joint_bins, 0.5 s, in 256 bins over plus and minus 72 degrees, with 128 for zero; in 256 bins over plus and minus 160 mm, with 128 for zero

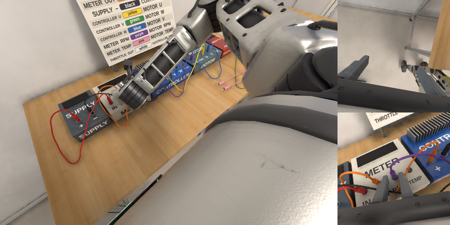R joints 91 38 -124 119 24 -80 121, 485 -197 82, 73 -23 -65, -31 -95 0, 24. L joints -25 66 51 127 83 -111 11, 294 429 216, 20 -3 -98, -15 -99 0, 110. Torso joints 477. Base. Head -43 54. Camera 94 -49 479, 43 -39 -81, -68 -74 0

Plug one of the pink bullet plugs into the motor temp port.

156 157 131 145 166 144 91 55 128 128 128 128 128 128 128 255 129 128 128 128 128 128
